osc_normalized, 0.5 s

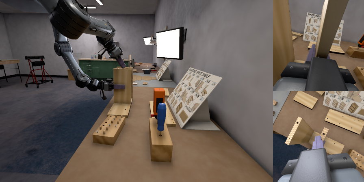R 460 77 1138, 55 20 -81, 34 -94 0, 0. L 460 72 1001, 97 -26 -1, -26 -97 0, 22. Base. Camera 369 -804 1227, 19 94 -28, 98 -20 2

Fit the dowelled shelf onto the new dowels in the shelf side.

[-0.032, 0.011, -0.002, 0.000, 0.000, 0.000, 1.00, -0.018, 0.006, -0.002, 0.000, 0.000, 0.000, 0.98, 0.002, 0.000, -0.001]
